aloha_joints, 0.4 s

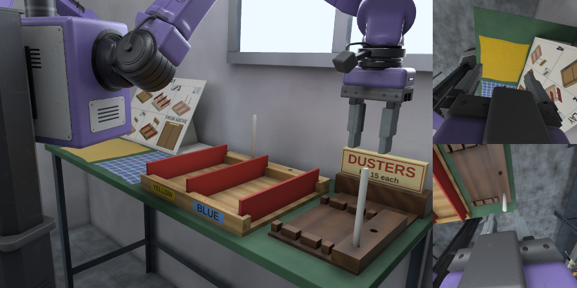R joints 153 22 -93 104 52 -71 -69, 94 -669 211, 0 0 -100, -37 -93 0, 40. L joints 153 16 1 87 6 -78 89, 540 334 251, 0 0 -100, 92 -40 0, 94. Torso joints 730. Base. Camera -526 -658 349, 89 38 -25, 40 -92 2
[2.673, 0.281, 0.016, 1.520, 0.101, -1.362, 1.549, 1.00, 2.672, 0.376, -1.620, 1.819, 0.911, -1.232, -1.210, 0.42, 0.730, 0.000, 0.000, 0.000]

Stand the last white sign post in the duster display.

[2.674, 0.281, 0.016, 1.521, 0.101, -1.361, 1.549, 1.00, 2.662, 0.434, -1.580, 1.845, 0.909, -1.125, -1.267, 0.42, 0.730, 0.000, 0.000, 0.000]
